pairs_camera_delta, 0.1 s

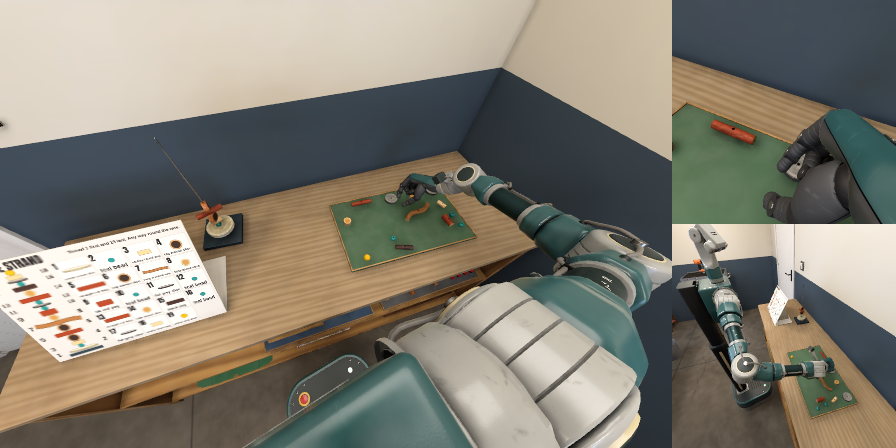R 230 -86 778, -46 59 66, -33 -80 49, 11, tips 15 28 124, 15 65 125, 6 43 74, -10 40 66, -21 39 59. Base. Head -28 55. Camera 688, 0 -58 -82

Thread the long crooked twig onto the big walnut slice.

position x=+56 y=+0 z=+10 rotation rx=-1.1 ry=+5.1 rz=-0.5 grip=+1 thumb thumb_x=-1 thumb_y=+0 thumb_z=-1 index index_x=+0 index_y=+0 index_z=+0 middle middle_x=+0 middle_y=+0 middle_z=+1 ring ring_x=+0 ring_y=+0 ring_z=+1 little little_x=+0 little_y=+0 little_z=+0 | base forward=+0 left=+0 turn_left=+0.0 | head pan=+0.1 tilt=+0.0
